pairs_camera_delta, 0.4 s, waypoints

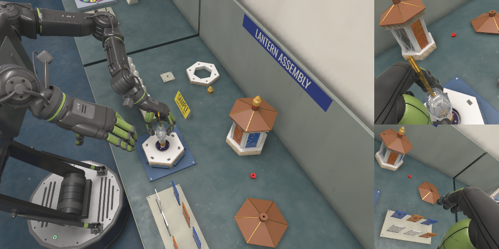R -183 33 641, 0 60 80, 100 -8 6, 96, tips 15 -12 123, 21 106 124, 4 106 125, -13 107 122, -28 104 102. L -96 26 1030, 4 85 53, -99 9 -7, 40, tips 15 -19 124, 24 -74 125, 7 -75 125, -9 -40 65, -22 -39 59. Base. Camera 1731, 0 -61 -80

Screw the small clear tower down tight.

R: position x=+0 y=+1 z=+0 | L: position x=+1 y=+1 z=-1 rotation rx=+0.1 ry=-26.4 rz=-34.9 grip=-1 thumb thumb_x=+0 thumb_y=+0 thumb_z=+0 ring ring_x=+0 ring_y=+0 ring_z=+1 little little_x=+0 little_y=+0 little_z=+0 | base forward=+0 left=+0 turn_left=+0.0
